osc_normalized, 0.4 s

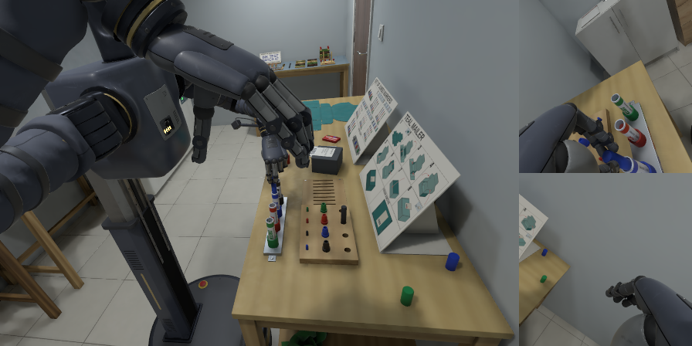R 410 -380 519, 0 0 -100, 100 0 0, 96, tips 15 -12 123, 21 106 124, 4 106 125, -13 107 122, -28 104 102. L 360 98 171, 0 -2 -100, -23 97 -2, 8, tips 15 -33 124, 24 -55 126, 6 -58 126, -10 -42 56, -22 -42 51. Base. Camera 475 -653 657, -17 84 -52, 98 12 -13

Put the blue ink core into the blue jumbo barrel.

[0.000, 0.000, 0.000, 0.000, 0.000, 0.000, -1.00, 0.000, 0.000, 0.000, 0.000, 0.000, 0.000, 0.000, 0.000, 0.000, 0.000, 0.000, 0.000, 0.000, 0.000, 0.000, 0.002, 0.000, -0.219, 0.000, 0.000, 0.000, 1.00, -0.007, 0.035, 0.013, 0.004, -0.014, 0.006, 0.003, -0.015, 0.011, 0.000, 0.000, 0.000, 0.000, 0.000, 0.000, 0.000, 0.000, 0.000]
